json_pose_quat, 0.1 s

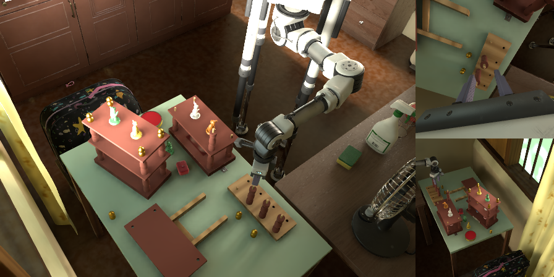R 809 54 198, 0 -1 -100, -100 -7 1, 42. Base. Camera 1531 67 1276, -59 -16 -79, -33 94 5
{"arm": {"position": [0.809, 0.054, 0.198], "rotation": [0.004, 0.731, -0.683, 0.000], "gripper": 0.042}, "base": [0.000, 0.000, 0.000]}

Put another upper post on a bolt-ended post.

{"arm": {"position": [0.809, 0.054, 0.152], "rotation": [0.004, 0.760, -0.650, 0.001]}}
